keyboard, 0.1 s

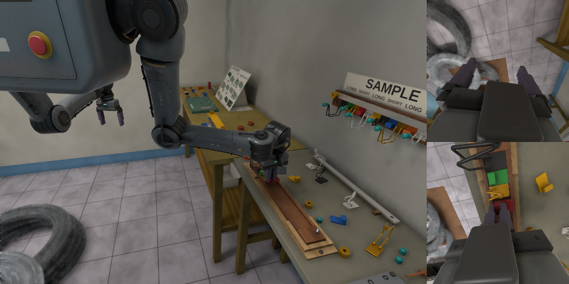R 215 505 691, 6 97 23, 96 -12 24, 13. L -525 451 1086, 0 100 0, 99 0 -15, 94. Base. Camera 1387, 0 46 89, 100 0 0

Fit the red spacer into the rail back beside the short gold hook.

R> f2 s1 x13
